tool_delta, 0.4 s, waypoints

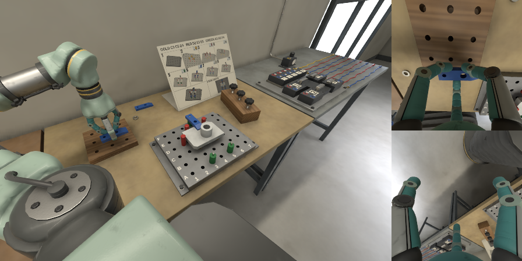R 391 186 99, 0 100 0, -75 0 66, 142, tips 0 -82 147, 71 41 147, -71 41 147. L -300 384 404, -1 100 0, 40 0 92, 29, tips 0 19 146, 16 -9 146, -26 -15 148. Base. Head 41 43. Camera 470, 0 68 73, 100 0 0

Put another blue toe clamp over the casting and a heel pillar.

R500500500500500500500 L391525489500499440484t500495498i493504496m515509494 B500500500 E496500
